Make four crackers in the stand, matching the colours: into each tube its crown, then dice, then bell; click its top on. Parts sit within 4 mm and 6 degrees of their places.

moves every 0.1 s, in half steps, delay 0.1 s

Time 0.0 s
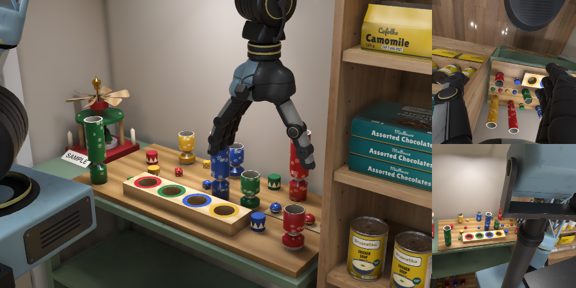C522 R521606500501600500414500552152t500408676i530590678m500590678r470590678e446460458

hold
R499516502500506500500t500503500i500497500m500497500r500497500
R497544503500514500500t500507500i500493500m500493500r500493500
R505558526500526500500t500510500i500490500m500490500r500490500
R519552562500536500500t500510499i500490499m500490499r500490499
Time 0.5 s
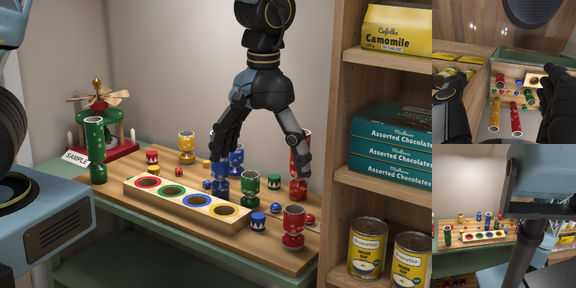C522 R521612500500600500418500557149t500413677i530584679m500584679r470584679e449461459

R532534595500546500500t500509499i500490499m500490499r500490499
R541518614502552501500t500507500i500490500m500490500r500490500
R549506617502554501500t500507500i500490500m500490500r500490500
R558502613502556501500t500507500i500489500m500489500r500489500
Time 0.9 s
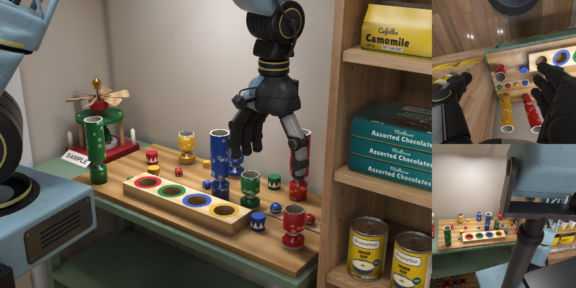C522 R530618523500600501446499584122t500424676i530570678m500570678r470570678e464469473

R571502606502558501500t500507500i500489500m500489500r500489500
R584504596502560499500t500508499i500489500m500489500r500489500
R596502585502558499500t500508499i500489500m500489500r500489500
R603502576502556499500t500509499i500495500m500495500r500495500
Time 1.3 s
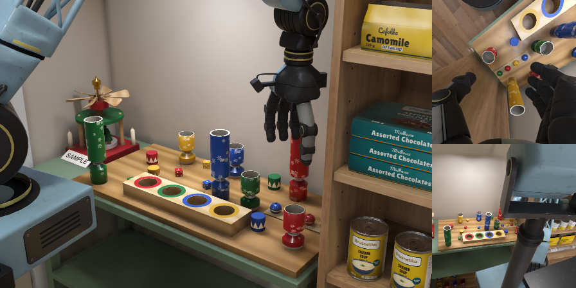C522 R546618543499600502485498599100t500433676i530556678m500556678r470556678e474479487

R606502573502552499500t500509500i500495500m500495500r500495500
R604504572502548499500t500510500i500495500m500495500r500495500
R582512562502540499500t500510500
R554524543501530496500t500506500i500496500m500496500r500496500
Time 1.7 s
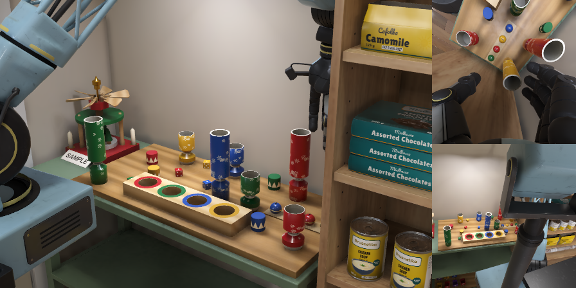C522 R566619558500600503520498598084t500443676i530551678m500551678r470551678e485492499

R527524523501518496500t500499500i500499500m500499500r500499500
R510512507t500500501
Rt500501500
Rt500511500i500495500m500495500r500495500
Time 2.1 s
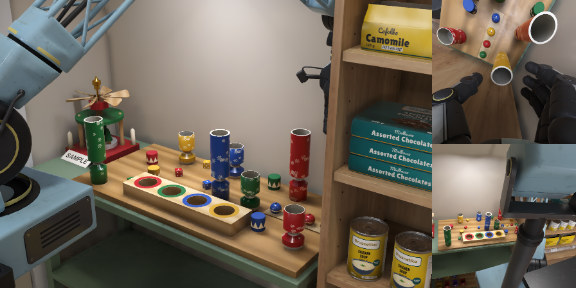C522 R570622561501600503527497596081t500445676i530549678m500549678r470549678e487496502

Rt500501500i500500501m500500501r500500501
R501510498t500502500i500497500m500497500r500497500
R502524494t500503500i500495500m500495500r500495500
R502536492t500508500i500491500m500491500r500491500
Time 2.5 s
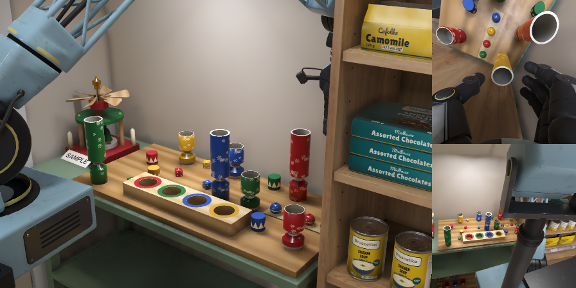C522 R570624561501600503527497596075t500449676i530547678m500547678r470547678e487496502

R501538496t500511500i500489500m500489500r500489500
R499530498t500512500i500489500m500489500r500489500
R498520499t500512500i500494500m500494500r500494500
R498512499t500505500i500494500m500494500r500494500
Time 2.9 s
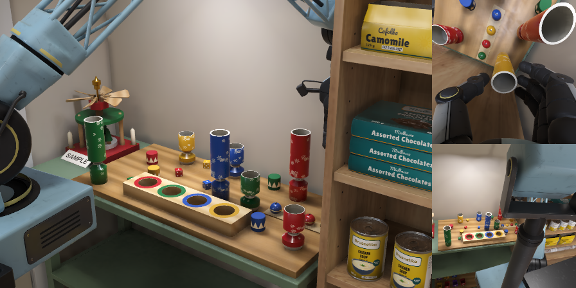C522 R570631560501600503527497596052t500460676i530535678m500535678r470535678e489499503

Rt500506500
R500502500t500504499i500497499m500497499r500497499
Rt500508498i500497499m500496499r500497499
Rt500509497i500497499m500494498r500497499
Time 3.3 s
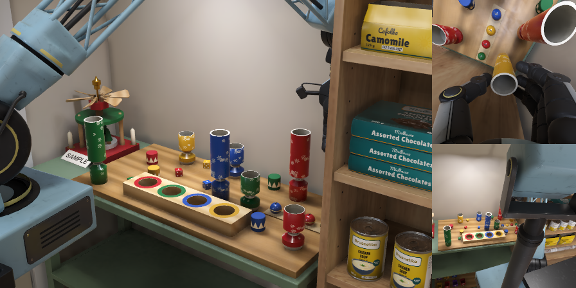C522 R570632560501600503527497596046t500465676i530530678m500534678r470530678e490500503

Rt500510497i500496499m500492498r500496499
Rm500491498
Rt500507499
Rm500489498
R498484499i500499500r500499500
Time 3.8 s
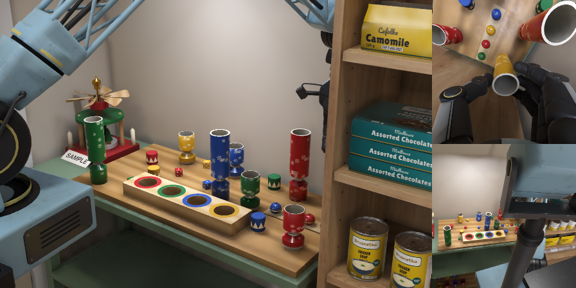C522 R570632560501600503527497596044t500468675i530527677m500535678r470527677e490500503

R494460500
R470440497498500501500t500506499m500492499
R435434495495500503500t500504499i500501501r500501501
R406448495493500502500t500503500i500502501m500493499r500502501
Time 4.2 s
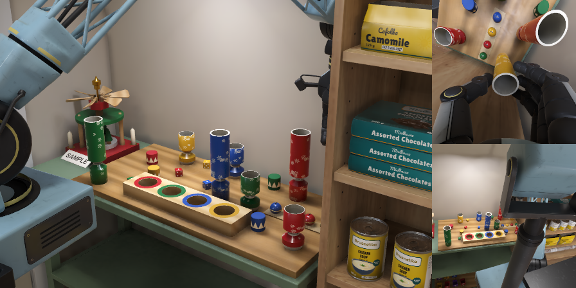C522 R566623559501600502527498596044t500467676i530526677m500535679r470526677e483492501

R387468494493500502500t500502500
R379488493493500502500t500501500i500502500m500494499r500502500
R377496493493500504500
R377496493491500503500t500501499i500502500r500502500
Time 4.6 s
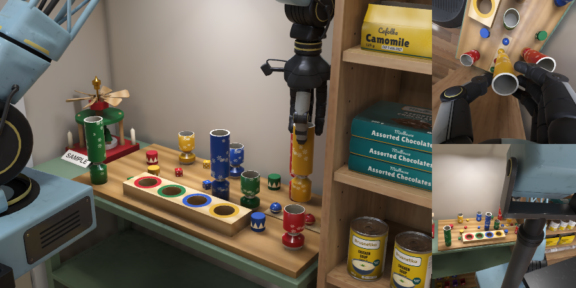C522 R543618558500600498527502596045t500466676i530528678m500534679r470528678e469481500

R379496491491500503500m500495499
R379496491493500504500t500503499i500500501m500494498r500500501
R381498492493500504500t500506499i500498500m500493499r500498500
R400506493493500502500t500510498i500496499m500491498r500496499
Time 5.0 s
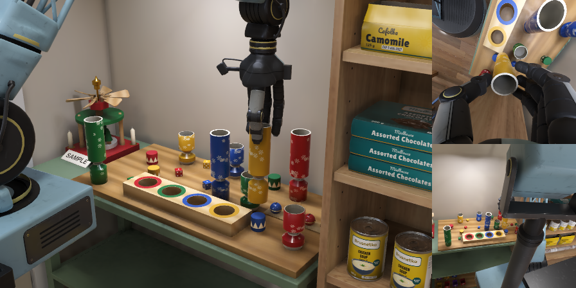C522 R521617557499600493527507596045t500465676i530529678m500533678r470529678e459475499

R428520495
R463522497497500503500t500508498m500492498
R486512498t500505499i500501500r500501500
Rt500503500m500493499
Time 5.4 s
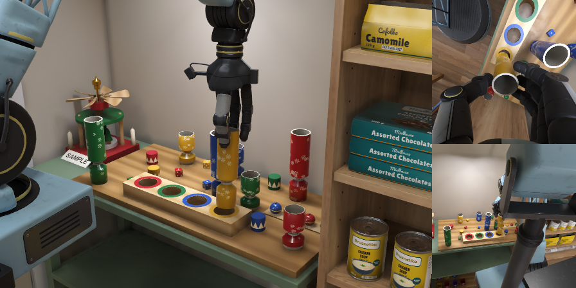C522 R505620556498600490527510596044t500467676i530526677m500534679r470526677e452472500

Rt500502500i500502501r500502501
Rt500501500i500502501m500494499r500502501
R499504502
R497512503i500501500m500495499r500501500
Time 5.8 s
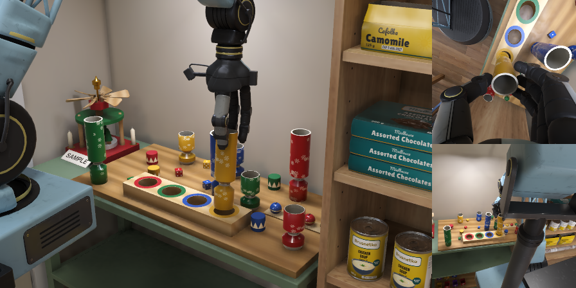C522 R505621556497599490527511596045t500466676i530528678m500534679r470528678e452473500

R496512507t500502499i500501500r500501500
R499508510
R502506509
R501510502t500503499m500494499
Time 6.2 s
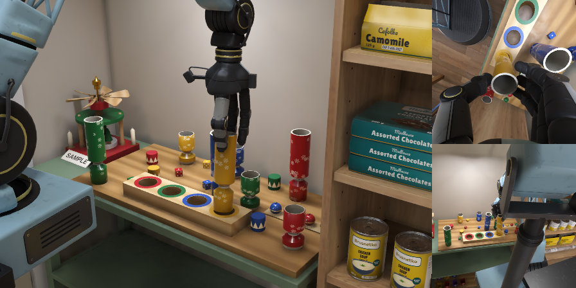C522 R505623557497599490527511596045t500465676i530529678m500534679r470529678e453474502

R498516491505500497500t500506499i500499500m500493499r500499500
R494522479512500495500t500507498i500498499r500498499
R488526469519500493500m500493498
R489530466521500494500t500506499i500499500r500499500
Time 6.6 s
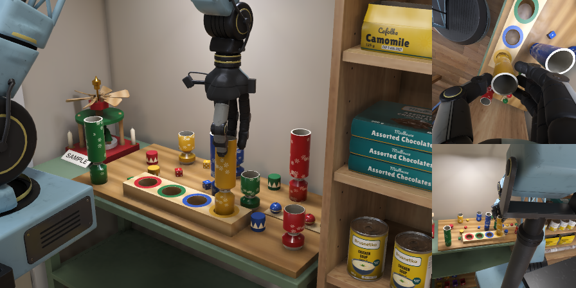C522 R504626555499600495527505596044t500466676i530528677m500534679r470528677e453473499

R493526475516500496500t500504499
R498518487
R499510498m500493499
hold
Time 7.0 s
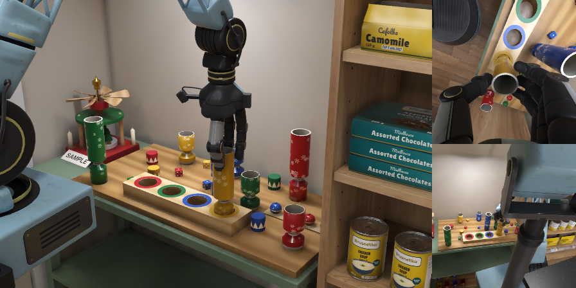C522 R503631551501600504527496596044t500466676i530527678m500534678r470527678e454472496

hold
Rt500503500
Ri500501500m500494499r500501500
Rt500502500m500497500
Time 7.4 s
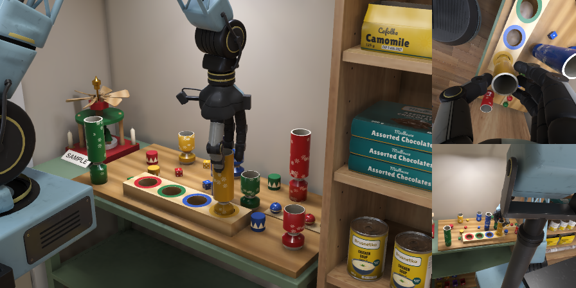C522 R503632551501600504527496596045t500466676i530527678m500534679r470527678e454472496

R500500500t500501500i500501500m500501500r500501500
R500502500t500500499
Rt500499500m500501500
Ri500501500r500501500
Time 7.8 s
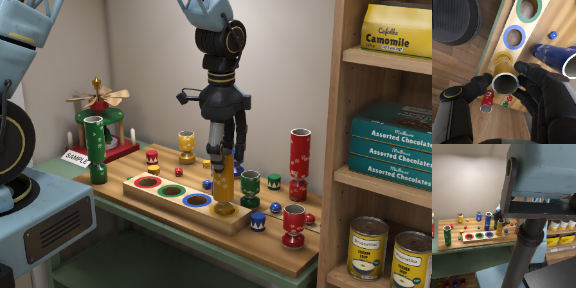C522 R503632551501600504527496596048t500465676i530528678m500536679r470528678e454472496

Rt500498500i500502500m500502500r500502500
Rt500494499i500506500m500505499r500506500
Rt500491499i500512500m500508499r500512500
Rt500489500i500514500m500509499r500514500
Rt500489500i500514500m500510500r500514500
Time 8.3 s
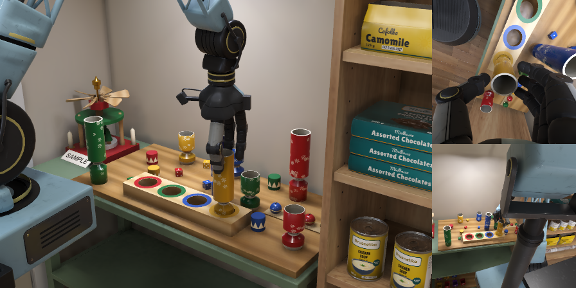C522 R503632551501600504527496596063t500457675i530539678m500543678r470539678e454472496

R500486500t500491500i500511500m500508500r500511500
R499466502m500504500
R498448520t500497500i500503500r500503500
R497440547
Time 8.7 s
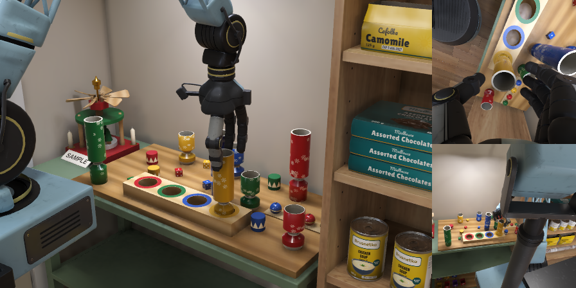C522 R503626552502600504527496596078t500449675i530549678m500550678r470549678e452470494

R496450576
R497470595
R495486603
R495496603
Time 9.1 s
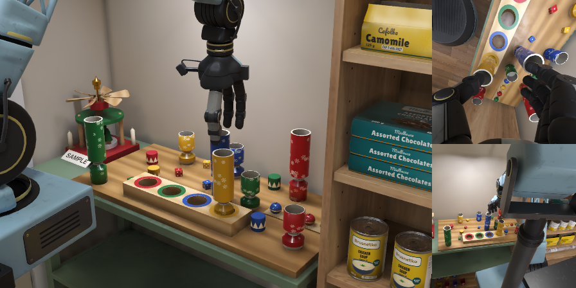C522 R502618570501600503527496596078t500449676i530549678m500550678r470549678e450472500

R496504584
R496518555
R498522529
R499512510
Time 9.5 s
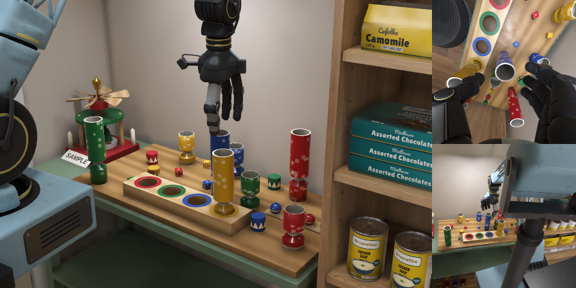C522 R501620583501600503527497596078t500449676i530549678m500550678r470549678e451476507

hold
hold
R500502500t500501500
R500518500t500504500i500496500m500496500r500496500
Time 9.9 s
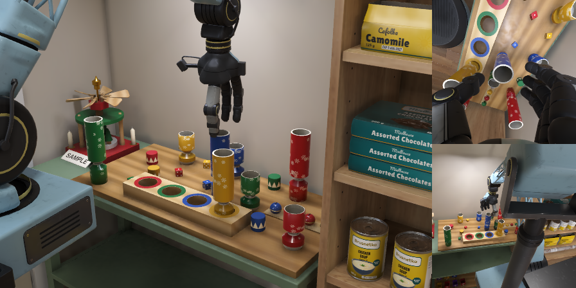C522 R501621584501600504527496596078t500449676i530549678m500550678r470549678e452477508

R499534498t500508500i500493500m500493500r500493500
R499542498t500510500i500490500m500490500r500490500
R499540498t500512500i500489500m500489500r500489500
R498530499t500512500i500488500m500488500r500488500
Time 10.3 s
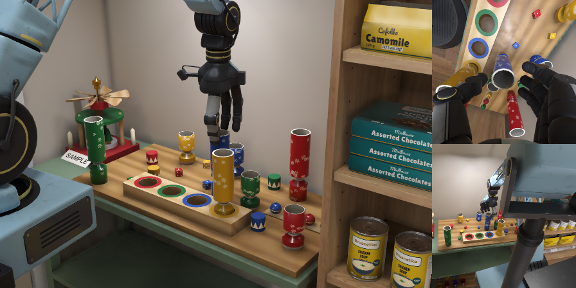C522 R501628583501600504527496596063t500456676i530541678m500542678r470541678e454479511

R500520500t500502500i500499500m500499500r500499500
R500510500t500505499i500498499m500497499r500498499
Rt500502500i500498500m500497500r500498500
Rt500505500i500496500m500495500r500496500
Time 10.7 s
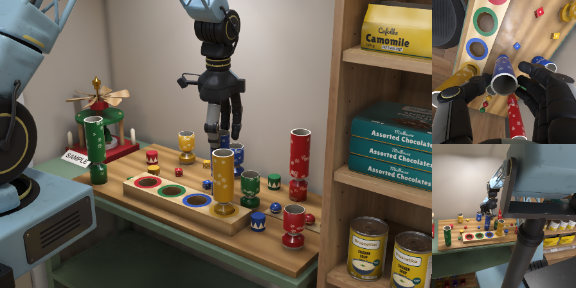C522 R501632583501600504527496596048t500464675i530535678m500535678r470535678e455481513

Rt500499500i500496500m500501500r500496500
Rt500502500i500501500m500499500r500501500
Rt500506499i500499500m500497499r500499500
Rt500510498i500498500m500494499r500498500
Ri500497499r500497499
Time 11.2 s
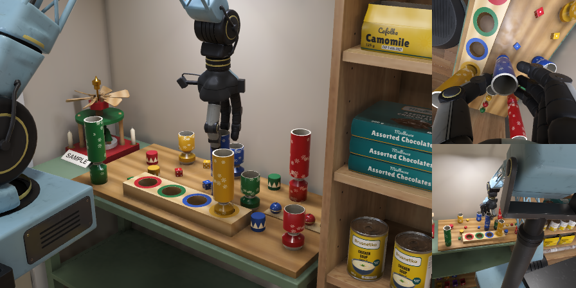C522 R501632583501600504527496596046t500466676i530532678m500535678r470532678e455481513

Rt500509498i500496499m500491498r500496499
Rm500490498
R500496500i500497500r500497500
R500480500498498501500m500489498
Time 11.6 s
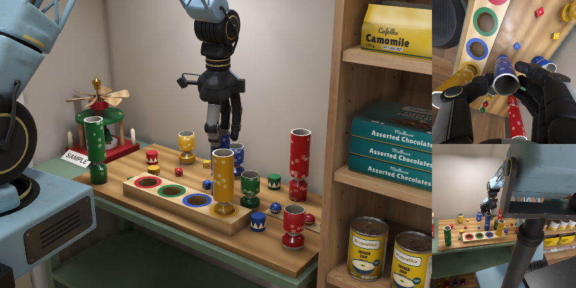C522 R501632583501600504527496596044t500468675i530528677m500535678r470528677e455481513

R497458497496496501500
R487434488493490502500t500506499m500491499
R474426476489484503500t500505499i500501500r500501500
R457454456484482504500t500504499m500492498
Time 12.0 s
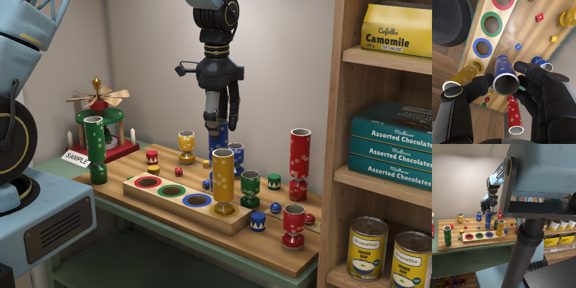C522 R498620581500600499521501598044t500468675i530527677m500536679r470527677e451476508

R444492444484482504500t500503500i500502501m500492499r500502501
R447514447487486502500t500502500m500493499
R460514459491490502500
R480508477i500501500r500501500
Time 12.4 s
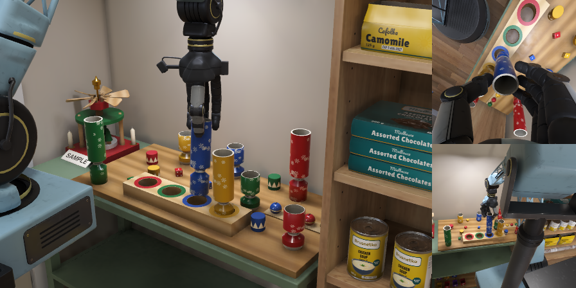C522 R489620571499600491511509599045t500467676i530529678m500535679r470529678e447473505

R492504491t500502499m500494499
Ri500501500m500495499r500501500
Rt500502500i500501500r500501500
Rt500504499m500493498
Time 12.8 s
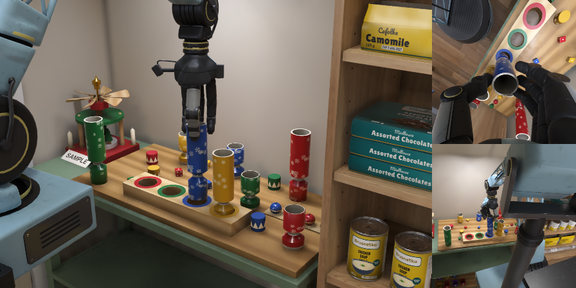C522 R487621569499599490510510599045t500466676i530530678m500535679r470530678e446472504

R498504499t500507498i500499499m500492498r500499499
R496510499
R497510503i500498500r500498500
R500506508t500508498i500498500m500491498
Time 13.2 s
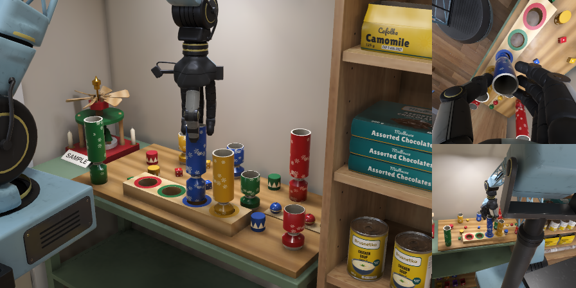C522 R486622570499599490510510599044t500467676i530529677m500535678r470529677e446473505

R500506508t500508498r500498500
R500510500
R498520487507500498500t500506499m500492499
R497526474515500498500t500505499i500501500m500493499r500501500
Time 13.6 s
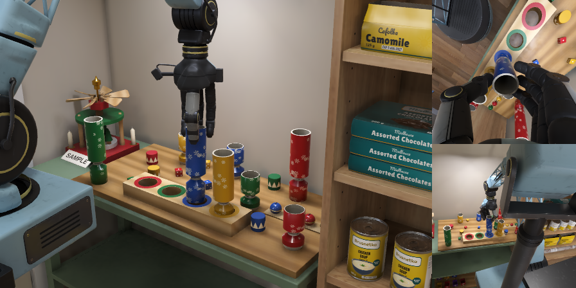C522 R486624570499599490510510599044t500468675i530528677m500535678r470527677e447474506

R496530465520500497500t500504499
R498528466519500499500t500503499i500502500r500502500
R498522479513500500500t500502500m500493499
R500514492
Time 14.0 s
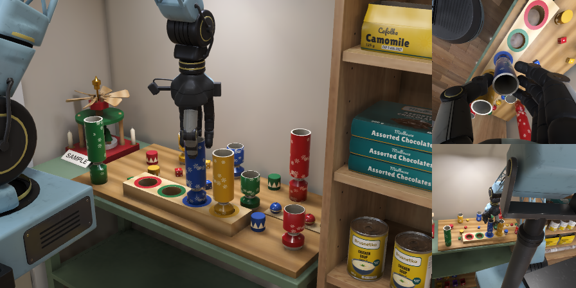C522 R486630564500600503510497599045t500467676i530529677m500535679r470529677e448471500

Rt500505499i500499500m500491498
R499502502t500507498m500492498r500499500
hold
hold
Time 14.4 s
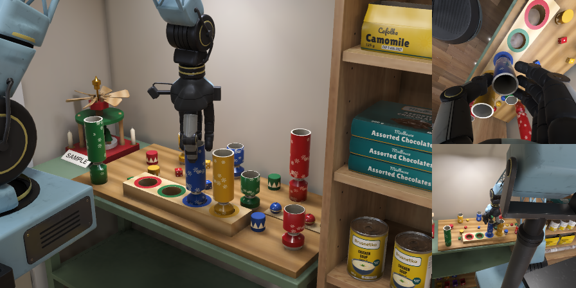C522 R486631564500600504510496599044t500467676i530528677m500534679r470529677e449472501

R500502500t500503499m500496499
Rt500499500m500499500r500501500
Ri500501500m500499500
Rt500499500i500502500m500501500r500502500
Rt500499500r500502500
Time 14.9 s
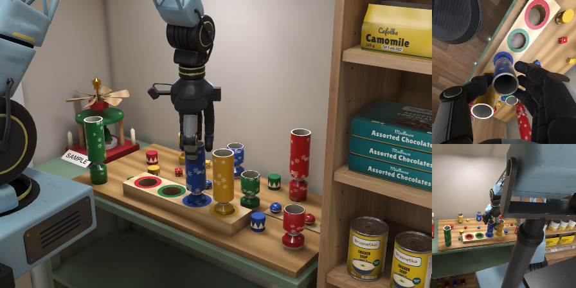C522 R486632564500600504510496599048t500465676i530530677m500536679r470530677e449472501

Rt500498500i500502500m500501500r500503500
Rt500494500i500506500m500505500r500506500
Rt500492500i500510500m500507499r500509500
Rt500493500i500510500m500506499r500509500
R500496500t500495500m500502499
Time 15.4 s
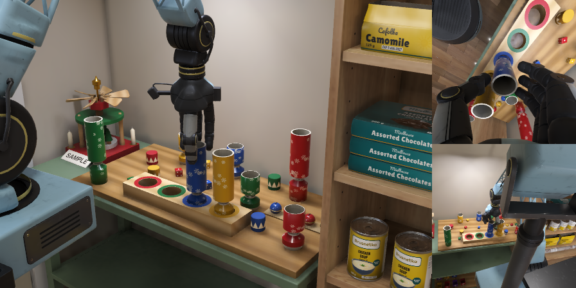C522 R486631564500600503510496599060t500459676i530538677m500542678r470538677e449472501

R499474502500498500500i500503501r500503501
R496452507500496500500m500499500
R480440532500488500500
R461446561500480500500
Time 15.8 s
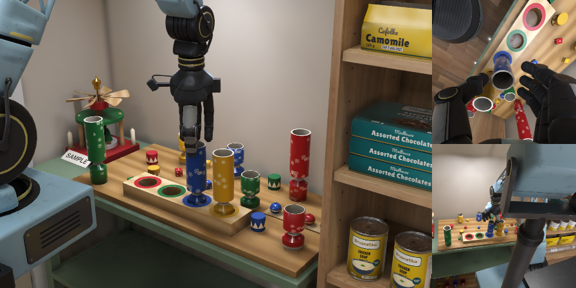C522 R484623566500600504506496600062t500457676i530541678m500542678r470541678e445469497

R445476588500474500500
R438506598500470500500
R437526600500468500500
R437532600500468500500
